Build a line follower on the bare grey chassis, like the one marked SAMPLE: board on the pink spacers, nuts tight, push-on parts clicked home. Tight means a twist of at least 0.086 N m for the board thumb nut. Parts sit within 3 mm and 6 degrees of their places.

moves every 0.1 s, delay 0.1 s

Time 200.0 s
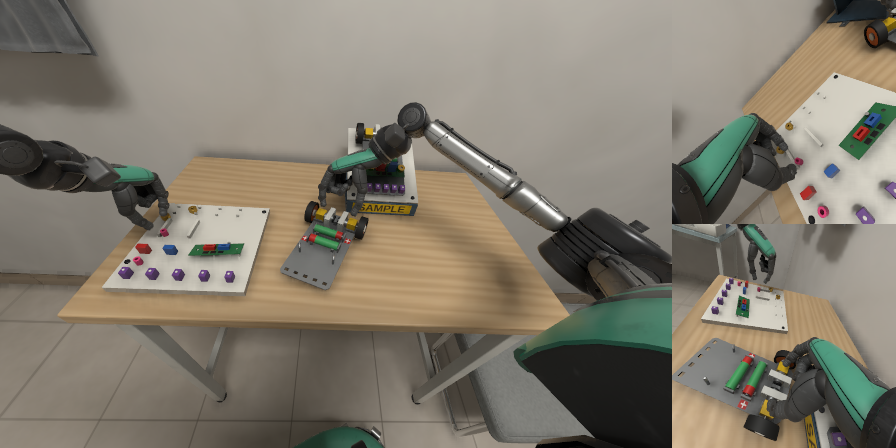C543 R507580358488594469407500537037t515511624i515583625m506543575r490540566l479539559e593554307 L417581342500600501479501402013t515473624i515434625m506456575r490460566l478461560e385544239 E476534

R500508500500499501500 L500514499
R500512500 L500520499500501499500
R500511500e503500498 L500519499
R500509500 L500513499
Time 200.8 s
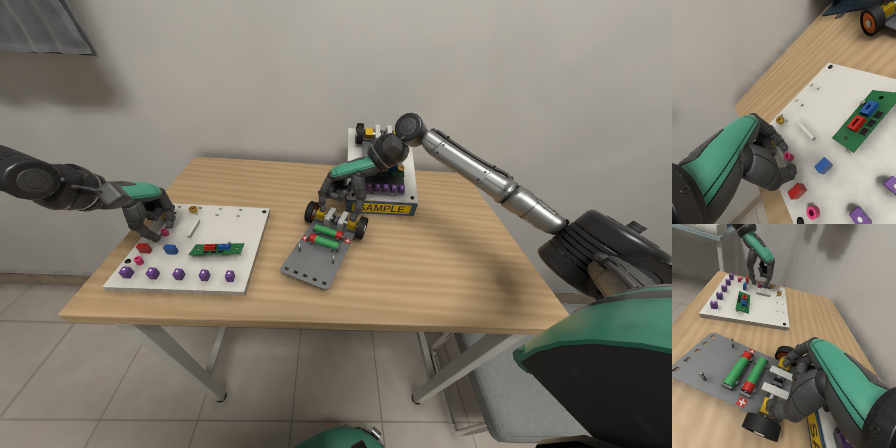C543 R507585359487594469407499536038t516510624i515583625m506543575r490540566l479539559e593555308 L417589342501600501478501403013t515473624i515434625m506456575r490460566l478461560e385548238 E476534

Ri499499500
Li501505500
Rt497502501 Lt500496500i501505500
Lt500496500i501505500
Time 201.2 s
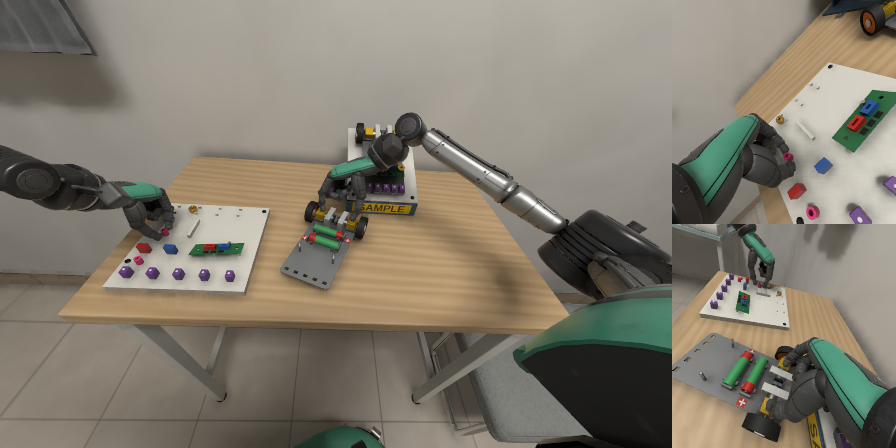C543 R507585359488594469407499536038t516510624i515583625m506543575r490540566l479539559e593555308 L417590342501600501478501403006t515468624i516438625m506456575r490460566l478461560e385548238 E476534

Lt500496500i500505500
R500510499500500501500t496502500 Lt500496500i500505500
Lt500498499i500503499m500500499r500500499l501500499
Lt500495498i501505498m500500497r500500497l501500497
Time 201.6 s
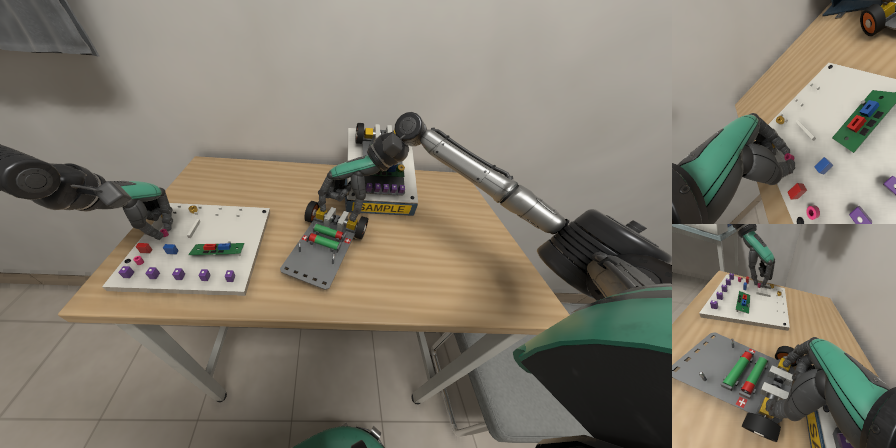C543 R507585359488594469407500536037t516511625i515582625m506543575r490540566l479539559e593555308 L417589342501600501478501403001t515465625i516442626m506456575r490460566l478461560e385548238 E476534

hold
Rt495502500 Lt500492498i501507498m500500497r500500497l500500497
Rt495503500 Lm500500497r500500497l500500498
Lm500500497r500500497l500500498
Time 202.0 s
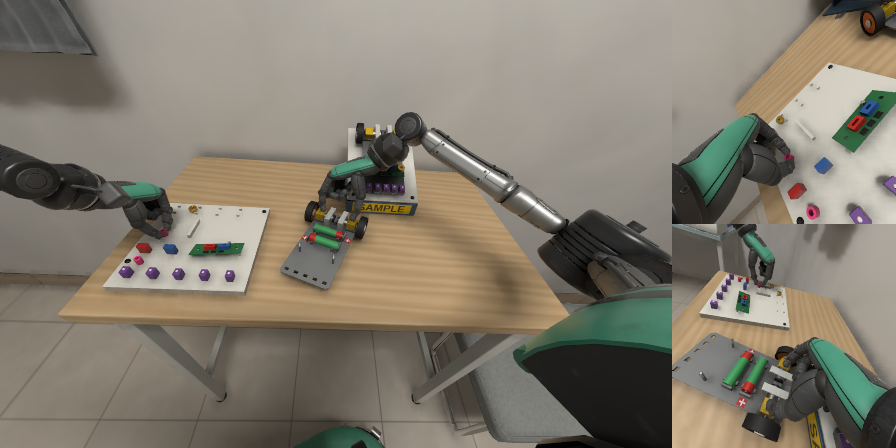C543 R507585359488594469407500536038t516511625i515582625m506543575r490540566l479539559e593555308 L417589342501600501478501403000t515465624i516443625m506456571r490460563l479461557e385548238 E476534

Lm500500497l500499498
hold
Rt494503500 Lm500500497r500499499l500499499
hold
L500501503
Rt494503499i501500500 Lr500499499
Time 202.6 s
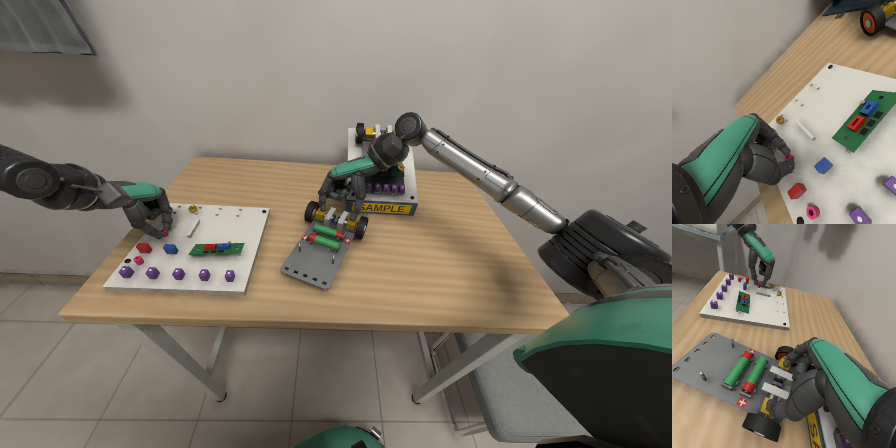C543 R507585359488594469407500536037t516511625i515582625m506543575r490540566l479539559e593555308 L417589342501600501478501403000t515465624i516443626m507456567r490459560l478460554e385548238 E476534

hold
Ri501499500
Rt494504500
L500499501
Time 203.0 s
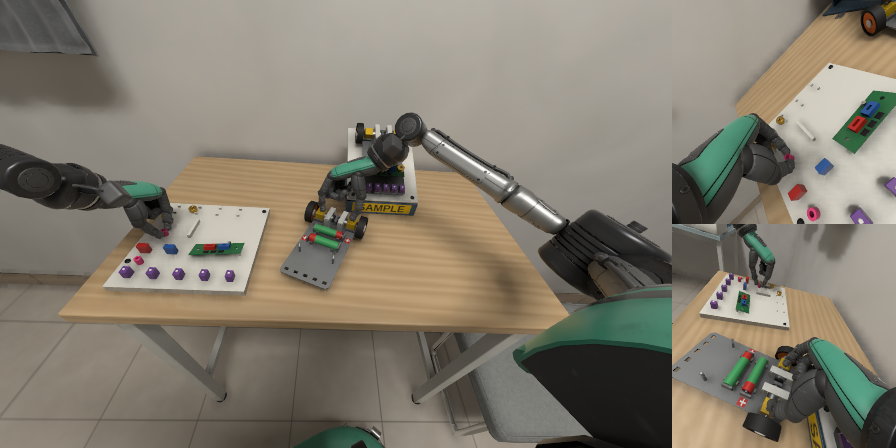C543 R507585359488594469407500536037t516511624i515583625m506543575r490540566l479539559e593555308 L417589342501600501478501403000t515465624i516443626m507456566r490458559l478459554e386548239 E476534

L500487501
L503474501
Rt493504500 L514466500e499485505
Ri499500500 L528466498500501501500
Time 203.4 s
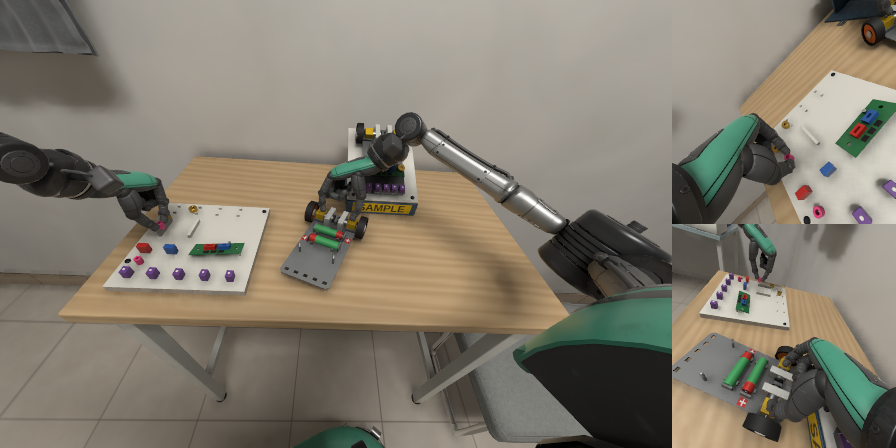C543 R507585359488594469407500536037t516511624i516582625m506543575r490540566l479539559e593555308 L418582342501600501478501402000t515465624i516443626m507456566r490458559l478459554e385546239 E476534

L541477495500502501500
L549490494500503500500
L552499494499503499500
L553501494499503500500
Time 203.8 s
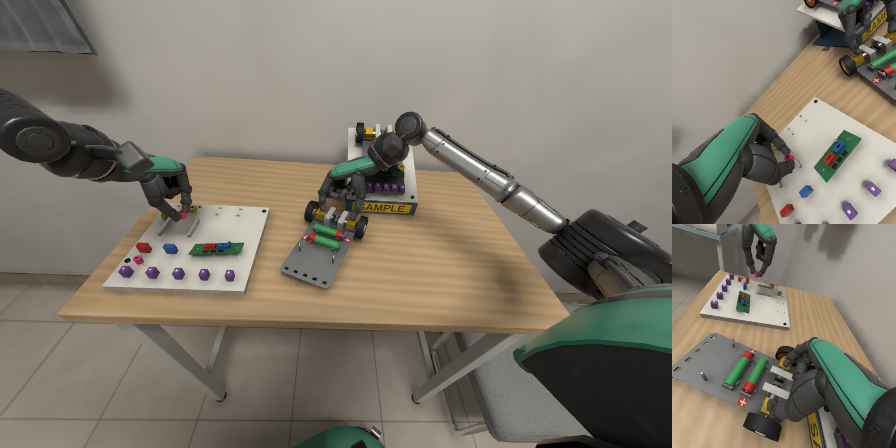C543 R507584358488594469407500536037t515511624i515582625m506543575r490540566l479539559e593555308 L436574339500600501475502403000t515465624i516443626m507456566r490458559l478459554e387542243 E476534

L553501493500503500500
L553500493500503500500e514498520
L553501493499503500500e516497522
L553500494499503500500e519498523
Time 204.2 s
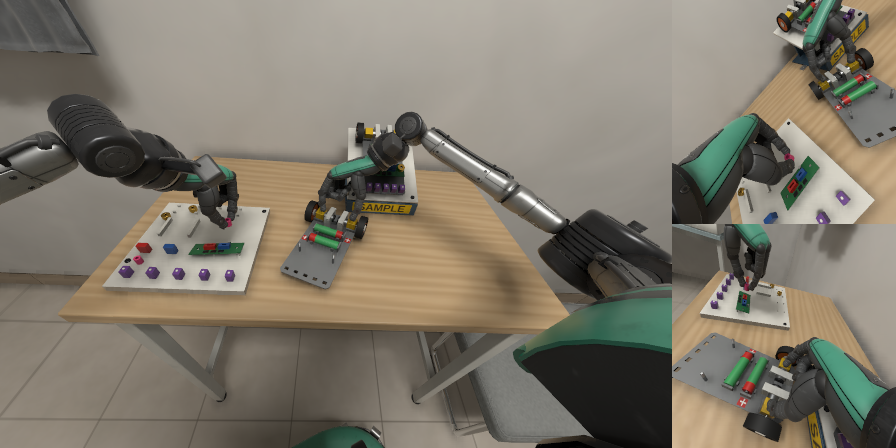C543 R507585358488594469407500536037t515511624i515582625m506543575r490540566l479539559e593555308 L458574336500600501471501404000t515465624i516443626m507456566r490458559l478459554e392543251 E476534

L553502493500503500500e522501524
L553500493500503499500e524500524
L553501493500503499500e526500524
L553500494500503500500e529499524
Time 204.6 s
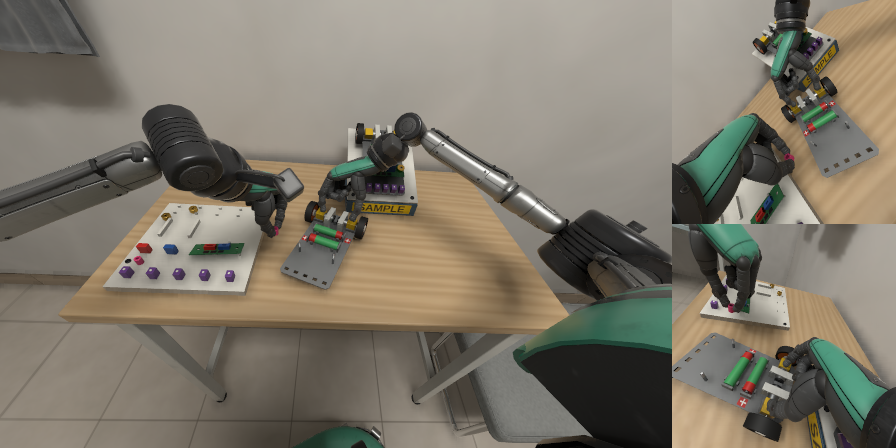C543 R507585359488594469407500536037t515511624i515582625m506543575r490540566l479539559e593555308 L477574333501600501468501405000t515465624i516443626m507456566r490458559l478459554e401542261 E476534

L553503493500503500500e531499523
Rt493504499 L550507494
L537515495500502500500
L522520498
